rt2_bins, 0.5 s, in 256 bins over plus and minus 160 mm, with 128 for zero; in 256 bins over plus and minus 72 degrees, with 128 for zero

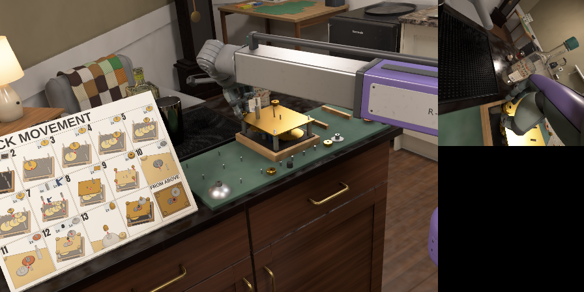R 748 375 102, -10 -19 -98, 88 -47 0, 28, tips 14 26 121, 23 69 123, 6 69 123, -8 30 74, -17 30 63. Base. Camera -412 626 599, 88 -13 -45, -21 -97 -12

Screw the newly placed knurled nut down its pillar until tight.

0 127 128 129 128 129 223 199 128 131 128 128 125 128 128 124 128 128 129 131 127 130 134 128 128 128
